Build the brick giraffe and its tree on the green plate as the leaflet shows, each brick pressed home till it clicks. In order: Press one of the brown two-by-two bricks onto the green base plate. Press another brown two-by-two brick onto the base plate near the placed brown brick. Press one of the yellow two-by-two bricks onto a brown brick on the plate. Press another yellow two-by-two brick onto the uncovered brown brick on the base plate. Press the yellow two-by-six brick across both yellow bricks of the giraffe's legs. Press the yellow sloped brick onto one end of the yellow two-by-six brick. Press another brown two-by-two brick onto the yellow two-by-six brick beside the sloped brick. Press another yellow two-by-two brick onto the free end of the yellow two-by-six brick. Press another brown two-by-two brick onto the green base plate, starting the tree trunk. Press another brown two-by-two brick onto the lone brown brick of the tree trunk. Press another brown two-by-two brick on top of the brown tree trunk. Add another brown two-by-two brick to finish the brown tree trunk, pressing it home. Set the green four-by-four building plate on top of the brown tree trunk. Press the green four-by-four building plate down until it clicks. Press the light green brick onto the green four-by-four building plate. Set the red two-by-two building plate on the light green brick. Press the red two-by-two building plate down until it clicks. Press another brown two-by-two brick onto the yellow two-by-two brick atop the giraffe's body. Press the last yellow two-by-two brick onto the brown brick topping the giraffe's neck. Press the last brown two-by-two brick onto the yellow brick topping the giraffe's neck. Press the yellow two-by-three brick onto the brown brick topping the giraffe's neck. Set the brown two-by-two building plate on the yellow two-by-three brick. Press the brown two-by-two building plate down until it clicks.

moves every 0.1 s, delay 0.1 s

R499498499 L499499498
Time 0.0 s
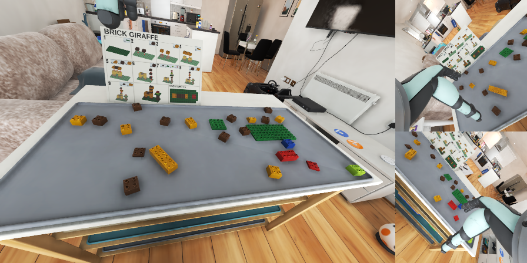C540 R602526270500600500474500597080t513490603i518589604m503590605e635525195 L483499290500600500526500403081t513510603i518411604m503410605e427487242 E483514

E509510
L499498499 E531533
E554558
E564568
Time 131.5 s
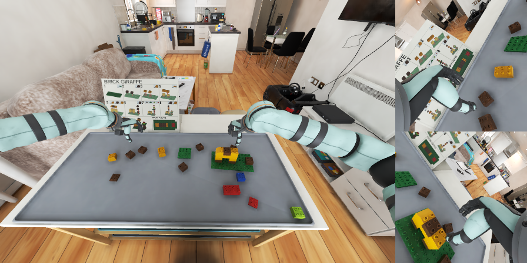C543 R537599349500600499477501597055t513505604i518573605m504573605e607558284 L430605357500600500464500407056t512495604i518427606m503426605e386542273 E500531

R451498517501487500500
R452505517501487501500
R455512517501488501500
R462523515501489500500
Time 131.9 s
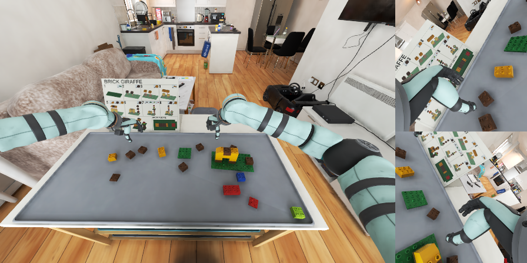C543 R515600358500600499458501591055t513505604i518573605m504573605e589561294 L430605357500600500464500407056t512495604i518427606m503426605e386542273 E500531

R471533511501491500500
R483535506501493501500e479517500
R493532501501495501500
R499523499
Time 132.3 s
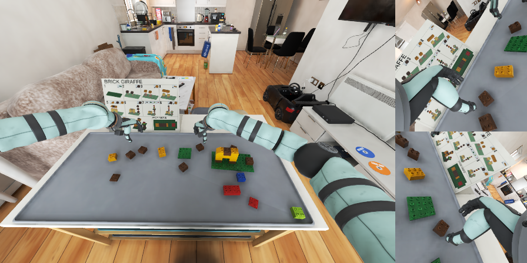C543 R504614362500600499447501585055t513505604i518573605m504573605e576568297 L430605357500600500464500407056t512495604i518427606m503426605e386542273 E500531

R502515499
R501507499
hold
hold
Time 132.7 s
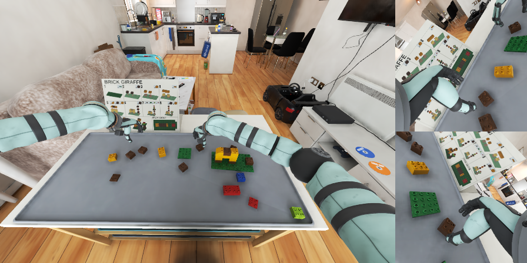C543 R504620362500600499446500584055t513505604i518573605m504573605e574571296 L430605357500600500464500407056t512495604i518427606m503426605e386542273 E500531

hold
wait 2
R503499499
hold
hold
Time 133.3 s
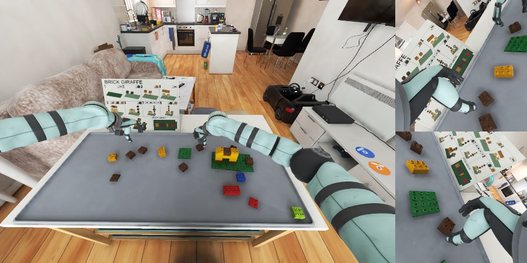C543 R504620362500600500446500584055t513505604i518573605m504573605e574572296 L430605357500600500464500407056t512495604i518427606m503426605e386542273 E500531

hold
R501506498t500506500i500494500m500495500
R501514498t500512500i500488500m500489500
R501517499501500500500t500512500i500488500m500488500
